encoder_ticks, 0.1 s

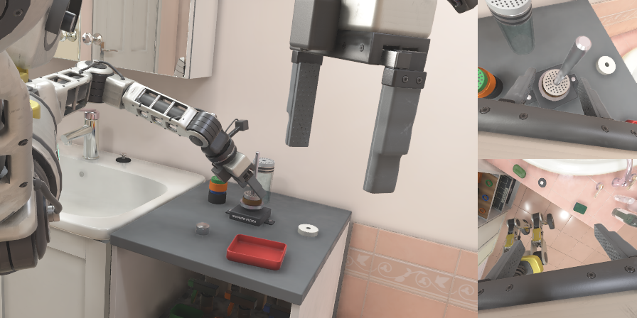R joints 5 134 23 96 -41 107 -159, 310 -347 364, 0 0 -100, 0 -100 0, 110. L joints 103 63 -114 109 48 -57 -106, 558 329 80, 69 15 -71, 21 -98 0, 66. Torso joints 371. Base. Camera 96 -659 453, 38 89 -27, 93 -36 11
2100,3568,2312,3139,1578,3260,239,110,3224,2766,756,3283,2595,1399,843,66,371,0,0,2048

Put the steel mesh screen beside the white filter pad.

2101,3567,2311,3140,1578,3260,240,110,3211,2756,755,3261,2589,1415,842,66,371,0,0,2048
